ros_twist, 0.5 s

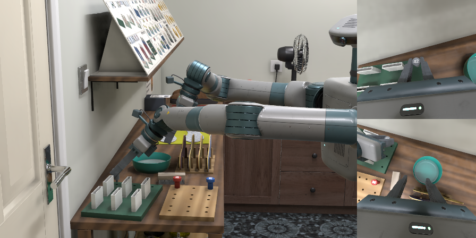R 634 -283 948, 42 -7 -91, -16 -99 0, 64. L 831 -159 873, 63 -26 -73, -38 -93 0, 26. Base. Camera 931 1588 1446, -17 -96 -22, -98 18 -1

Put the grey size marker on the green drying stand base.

right_twist: {linear: {x: 0.000, y: 0.000, z: 0.000}, angular: {x: 0.00, y: 0.00, z: 0.00}}
right_gripper: {position: 0.064}
left_twist: {linear: {x: 0.001, y: 0.002, z: -0.024}, angular: {x: 0.02, y: 0.01, z: 0.00}}
left_gripper: {position: 0.000}
cmd_vel: {linear: {x: 0.000, y: 0.000}, angular: {z: 0.000}}
